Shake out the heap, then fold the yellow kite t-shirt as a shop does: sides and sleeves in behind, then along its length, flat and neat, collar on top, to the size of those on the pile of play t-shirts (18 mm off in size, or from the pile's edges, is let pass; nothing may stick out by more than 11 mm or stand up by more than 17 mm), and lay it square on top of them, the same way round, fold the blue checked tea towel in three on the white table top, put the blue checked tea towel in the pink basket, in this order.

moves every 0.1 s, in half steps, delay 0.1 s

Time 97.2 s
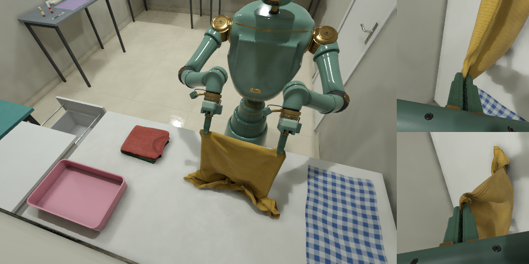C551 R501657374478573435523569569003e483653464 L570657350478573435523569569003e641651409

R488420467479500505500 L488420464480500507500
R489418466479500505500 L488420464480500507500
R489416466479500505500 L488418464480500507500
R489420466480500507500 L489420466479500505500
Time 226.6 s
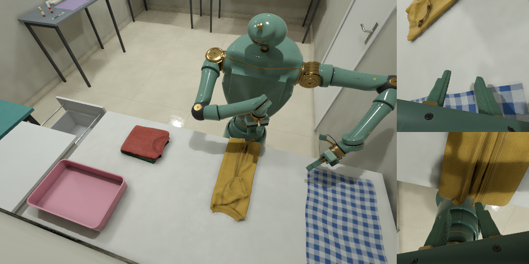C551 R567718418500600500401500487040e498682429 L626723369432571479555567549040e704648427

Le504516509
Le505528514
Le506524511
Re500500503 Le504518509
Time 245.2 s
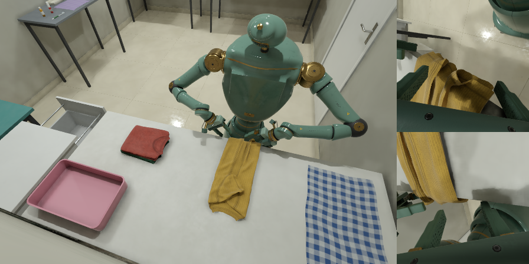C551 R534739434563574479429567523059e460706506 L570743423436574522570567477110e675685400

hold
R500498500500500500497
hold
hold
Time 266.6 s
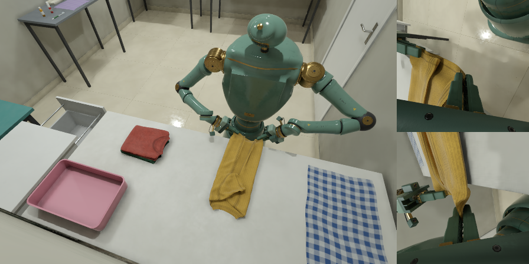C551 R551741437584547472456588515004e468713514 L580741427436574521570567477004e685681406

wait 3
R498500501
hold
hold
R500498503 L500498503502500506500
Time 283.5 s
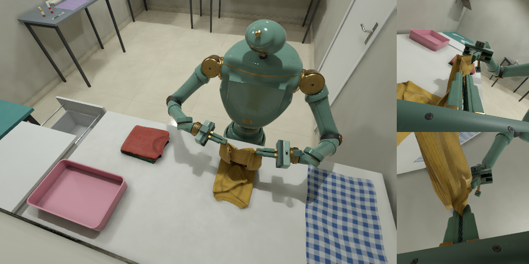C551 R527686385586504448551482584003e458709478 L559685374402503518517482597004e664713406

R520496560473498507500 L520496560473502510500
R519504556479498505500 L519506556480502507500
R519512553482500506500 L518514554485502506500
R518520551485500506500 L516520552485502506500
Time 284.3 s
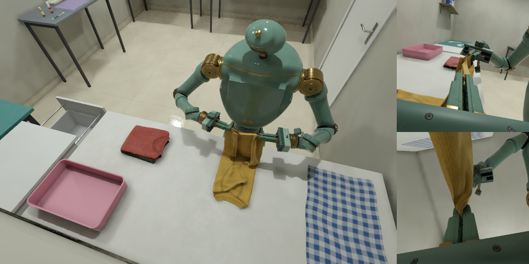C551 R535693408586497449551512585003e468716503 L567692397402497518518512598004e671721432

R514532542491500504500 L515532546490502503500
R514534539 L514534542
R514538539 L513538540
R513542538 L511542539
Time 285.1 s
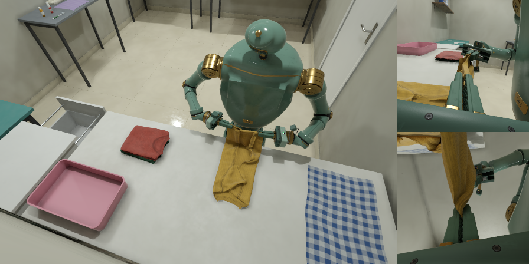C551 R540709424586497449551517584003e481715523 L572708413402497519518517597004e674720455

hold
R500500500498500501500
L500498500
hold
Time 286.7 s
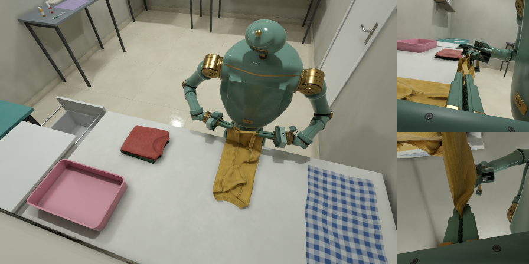C551 R539709422585499448552508585003e477715520 L571709411402499518518507598004e675719452

R493506480529502489500 L492504479529498489500
R492506479532502489500 L491506477530498487500e502498469
R492506476532502489500 L492506476530496487500e502498469
R492506476530502490500 L491506477530496487500
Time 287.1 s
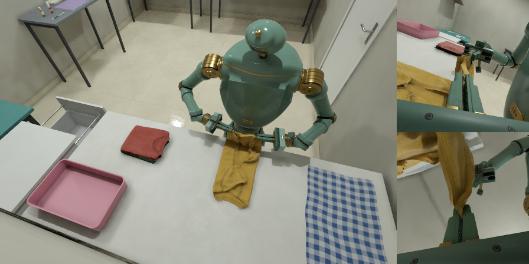C551 R538711417585504447553484583003e471713515 L569710406401503517516484597004e676719445

R492508476532502489500 L491508474530498487500
R491510474533502488500 L491512474532498486500
R490514473534502489500 L490514473534496485500
R490516473534502489500 L489516471532496483500
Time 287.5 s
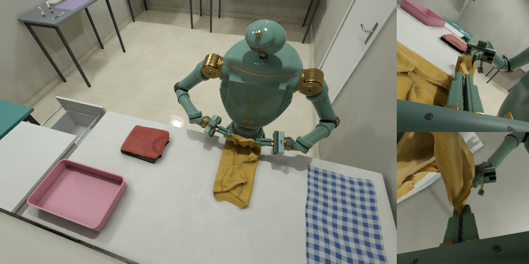C551 R536713411584509447552460575003e464711507 L567712401402509517511459591004e677717435

R490518470534502489500 L490518470532496483500
R491520467537504490500 L489520468534496485500
R489520466537504490500 L488520467534496485500
R488518467534502489500 L488518467534496485500
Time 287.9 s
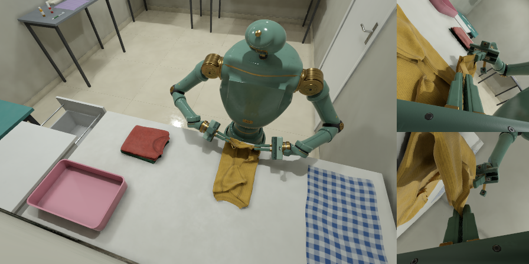C551 R533717404584516448549437560003e460710498 L564716394403516517504437578004e675715425

R488518467534502489500 L489518466532496483500
R489516466536502491500 L488516464532498483500
R489514461533502491500 L487512462529498486500
R487510460527502493500 L486510461524498489500
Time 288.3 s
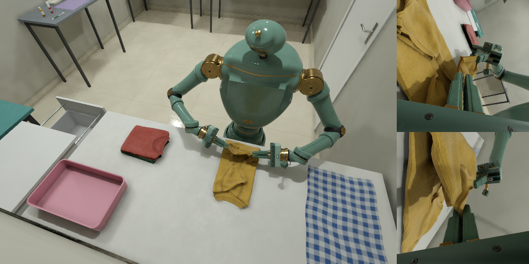C551 R531721396585523452545420541003e457709489 L561720386405523520494420560004e672713416

R487508460521500495500 L486508458520498490500
R485508456518500497500 L487508455517498490500
R484508452519502496500 L484508452517498490500
R486506451519502496500 L483506450517498490500
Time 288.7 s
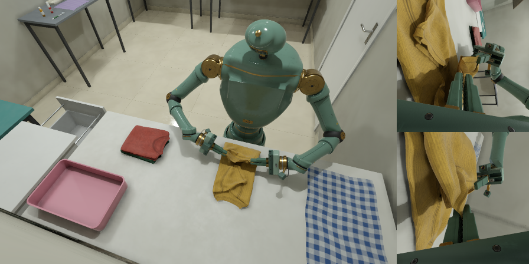C551 R528723387585526455541413527003e457709478 L558722377406527523487413547004e666712407

R485506449519502496500 L485504449517498490500
R484506448519500496500 L485504449517498492500
R486504461515500496500 L487504460512498493500
R494500482 L493502480
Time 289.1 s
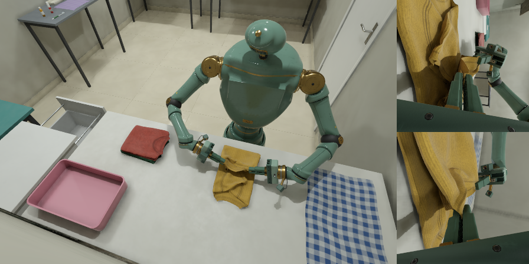C551 R524724376586529459537408514003e459708468 L554723366408529526481408536004e659710399

R500498497501502502500
R501498502
hold
hold
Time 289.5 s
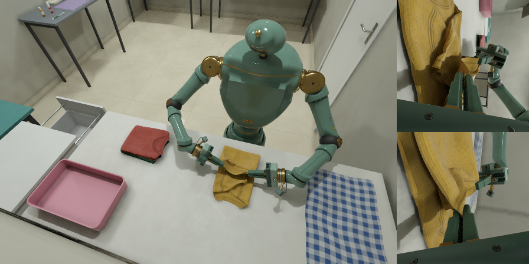C551 R524724374586530458538408512003e459707467 L554723364408530526480408535004e658710399

R495500486502500499500 L496498485502500499500
R489500471504500499500 L491498472503500498500
R485502464 L488502464503500498500
R488502467504500502500 L491502464502498496500
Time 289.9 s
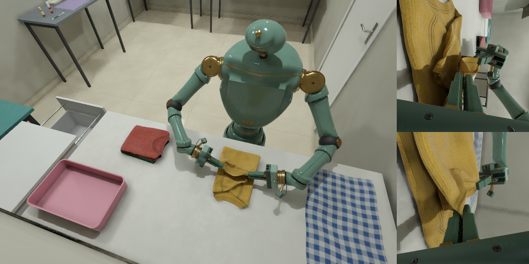C551 R522724370586530459538408511003e460707463 L553723360409530527479408533004e654709395

R487500470 L492500469502498496500
R487500470504502502500 L492500469
R489502468 L491502467503498498500
R489502468503502500500 L491502467502498496500
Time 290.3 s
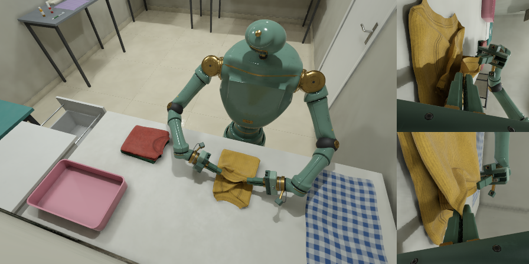C551 R519725363586532460538408509003e462706456 L550724353409532527477408532004e649707391

R490502470503502500500 L492502469502500496500
R490504473504500502500 L491502472502500496500
R491504472505502504500 L493504473502498493500
R491506472509502506500 L494506472503498490500
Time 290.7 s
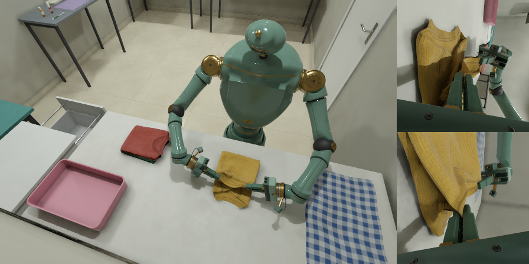C551 R517726356585534460539408506003e464704450 L548725346410534527474408530004e643704387

R491508474510502507500 L494508472502498489500
R491512474509502508500 L493512473502498489500
R492514476509502508500 L494514475502496489500
R493512478508502507500 L495512479502496489500
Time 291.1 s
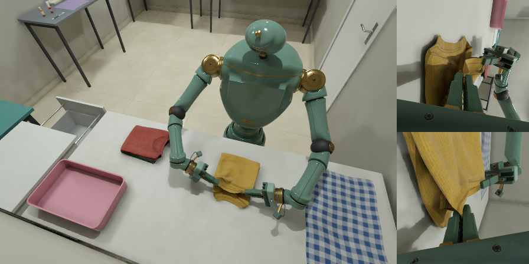C551 R515728351583540462543410499003e467701443 L547727340412540527468410528004e637701384

R496506485505502504500 L498506487
L499502496500500497500
R500500503
hold
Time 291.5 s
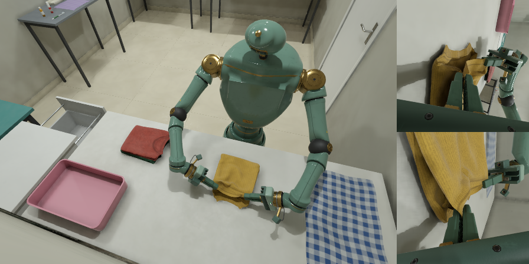C551 R514729348582543462545411496003e468700441 L546729338414543526464411527004e635699383

hold
hold
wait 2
R499502496504500502500 L500502497501500494500
R497506492508502507500 L500506493503498490500
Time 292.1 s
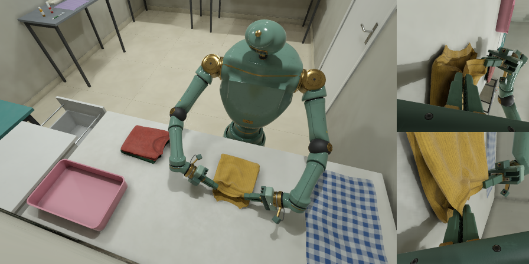C551 R514730348582544462546411496003e468700441 L546729338414544526463411527004e635699382

R498510491509502508500 L497508490502498489500
R499510488509500508500 L497510490502500489500
R498510487510500507500 L496510488502500489500
R498510487509502506500 L498510487502498489500
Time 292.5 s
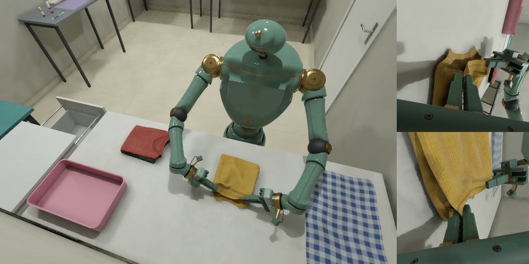C551 R514732346579550465550414490003e470697436 L546731335418550527456414526004e631696380

R497510490508502507500 L499508488502498489500
R498506491508502507500 L500508493502498489500
R499502496 L499504496
R500502500502500503500
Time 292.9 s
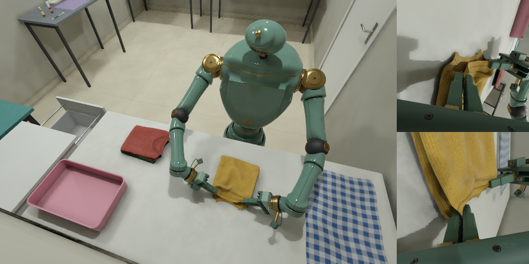C551 R513734344577555467553417485003e471695433 L545733333421556527449417524004e628694379

hold
hold
hold
R501498502500500500515 L501498502500500500514
R504494499500500500509 L497494502500500500508
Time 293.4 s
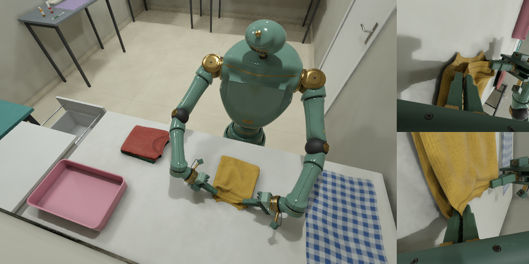C551 R513734344576556468554417484003e471695433 L545733333421556527449417524004e628694379

R507490500500500500521 L494490505500500500516
R509490498 L491490504
R506492498 L492494503500500500504
R506496498 L491496504
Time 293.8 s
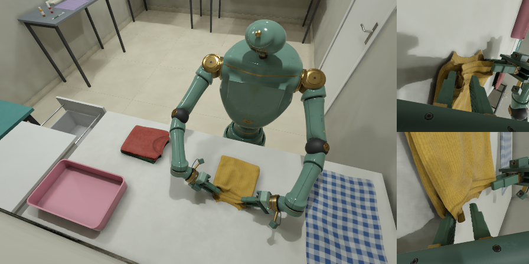C551 R515732343576556468554417484024e471694433 L544731334421556527449417524025e628693379

R504498499 L490496503
R503498498 L487496502
R502498496500500500505 L488498501
R499498496 L490500500
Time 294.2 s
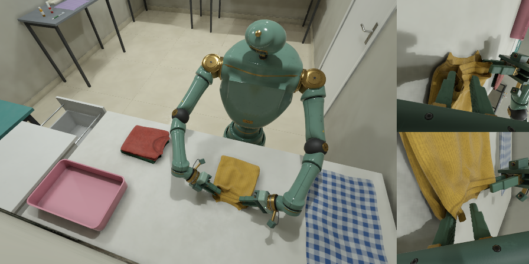C551 R515732342576556468554417484026e472694432 L541731334421556527449417524025e626693379

R498498494500500500497 L493498498500500500504
R497498490 L495498494
R496498485 L496498488500500500497
R494496482 L494498482
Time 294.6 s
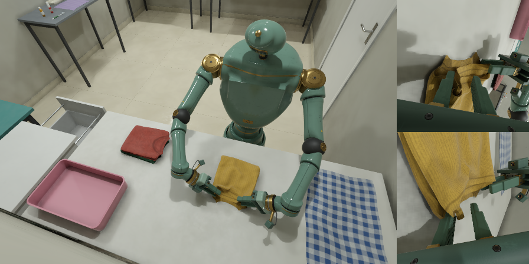C551 R515732341576556468554417484026e474693429 L540731333421556527450417524029e622691378

R493496480 L493496480
R494498482 L494496485
R496496488500500500505 L496494488500500500505
R494492495 L501492492
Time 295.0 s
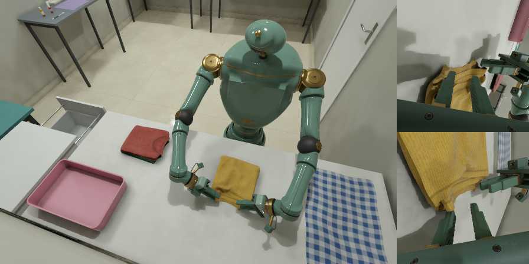C551 R513732337577556468554417484026e478690425 L539731329421556527450417524027e615686377

R493486500498500501504 L504488495499500498504
R490480503 L509482496
R486474505500500500505 L514474495500500500505
R485470506 L520468493
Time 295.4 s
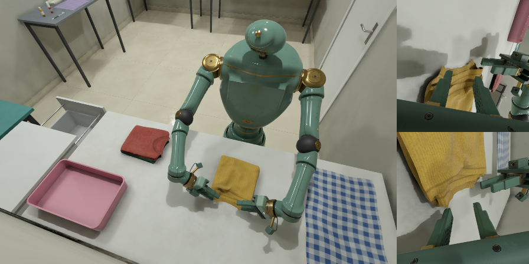C551 R511728336576556468554417485040e476689426 L540728328422556527449417524040e616685376

R485470506 L518468494
R489478506 L512478496
L503492500
hold
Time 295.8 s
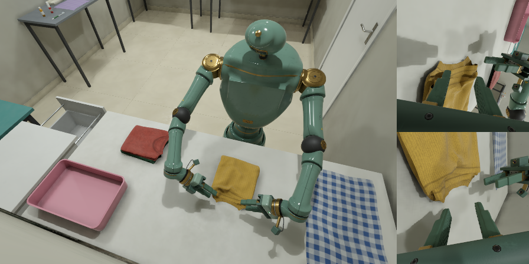C551 R509723337576556468554417484040e474687427 L543722326422556527449417524040e619684375

hold
hold
hold
L500498503
R501498502
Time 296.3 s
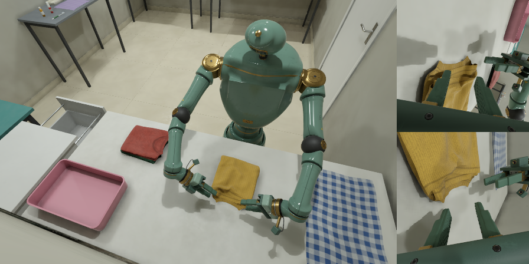C551 R509723337577556468554417484040e474687427 L543723326422556527449417524040e619685375

L501498502
hold
hold
L530500510501498502504
L561500522503496500500
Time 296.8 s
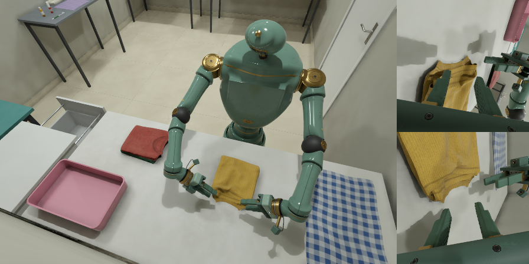C551 R509723337577556468554417484040e474688427 L543722327421556527450417524040e623686376

L575500527504498502500
L567500527504498502500
L560502530506498501500
L552502534506498501500
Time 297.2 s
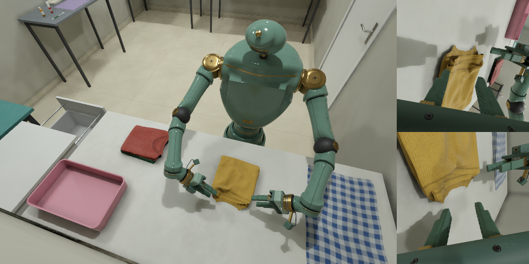C551 R509723337577556468554417484040e474688427 L558723332420555526449416520044e642693380

L543502538504498502500e563510521
L531504539504500502500
L524506542
L518508544
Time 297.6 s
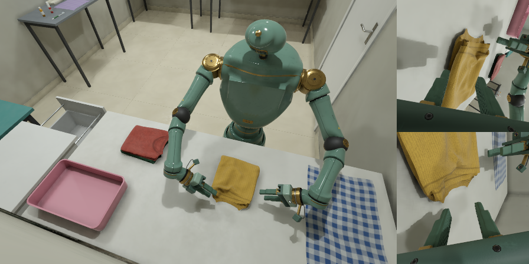C551 R509723337577556468554417484040e474687427 L567724341420553527450415517044e654695385

L513508545
L515510546
L513512545
L512514546
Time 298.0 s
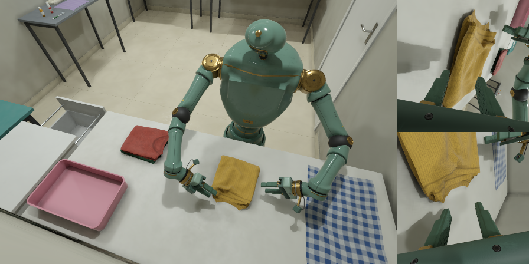C551 R509723337577556468554417484040e474687427 L570726349420553527450415517044e662698390

L512516546
L510518547
L509520546
L508520544
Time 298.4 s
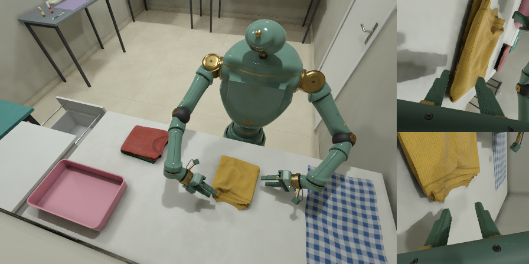C551 R509723337577556468554417484040e474687427 L572731360420553527450415517044e669700396

L505510526
L502502509
hold
hold
hold
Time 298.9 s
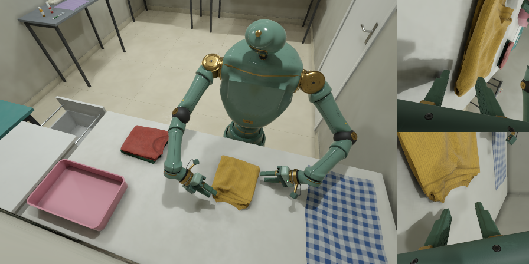C551 R509723337577556468554417484040e474687427 L573732363420553527450415517044e670700398

L488498511500500500505
L478498521500500500510
L475496523
L477496519
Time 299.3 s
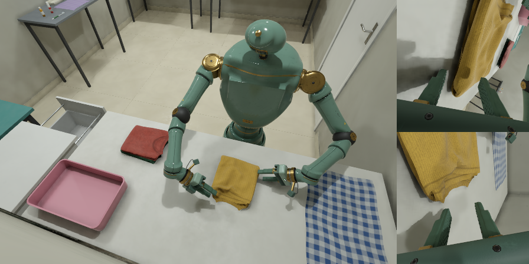C551 R509723337577556468554417484040e474687427 L569732367420553527450415517054e670701398

L478496514
L478498511
L480498510
L483496510500500500505
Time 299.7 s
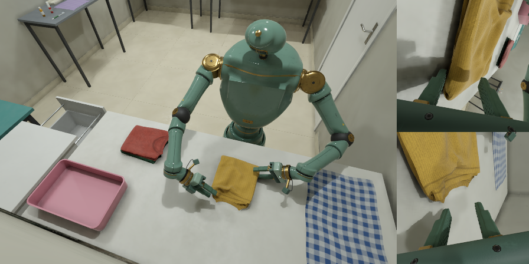C551 R509723337577556468554417484040e474687427 L564732369420553527450415517054e667702397

L486492508
L488488504500500500497
L491486502
L492486503
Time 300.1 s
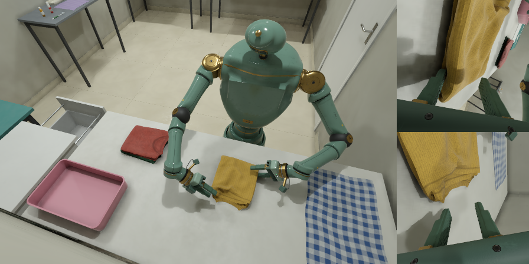C551 R509723337577556468554417484040e474687427 L561730370420553527450415517056e666702396

L491490504
L488494504
L486496505
L486498505
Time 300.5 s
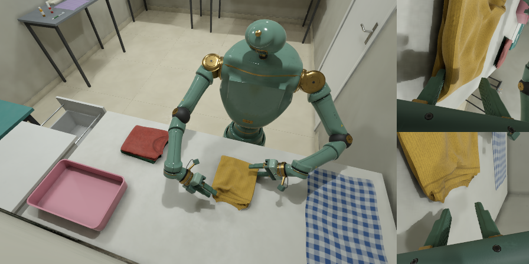C551 R509723337577556468554417484040e474687427 L559728371420553527450415517056e665702395

L484498505
L485498504
L491498502
hold
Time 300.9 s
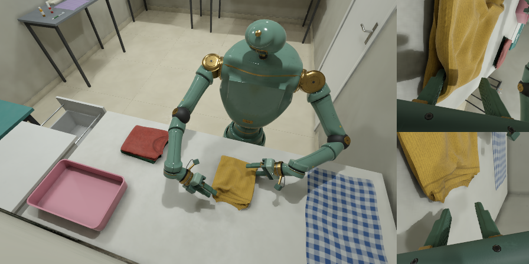C551 R509723337577556468554417484040e474687427 L556728371420553527450415517056e662703394

hold
L495498504498500494507
L490496503497500490514
L487496502496500488500
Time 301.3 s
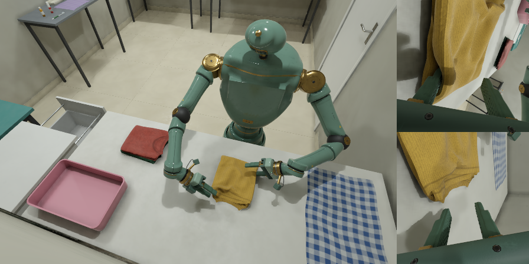C551 R509723337577556468554417484040e474687427 L555728372422557526446418518070e661702393

L485496504495500486509
L486500505492500479500
L485502506490500473508
L485502506491500472500
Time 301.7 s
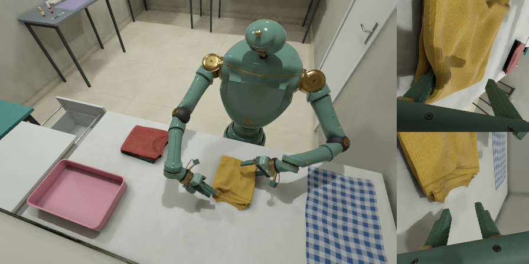C551 R509723337577556468554417484040e474687427 L552728373431569523435427522087e656698387

L485504504490500470509
L488504504490500470500
L494502502490500473500
L502500499494500482500
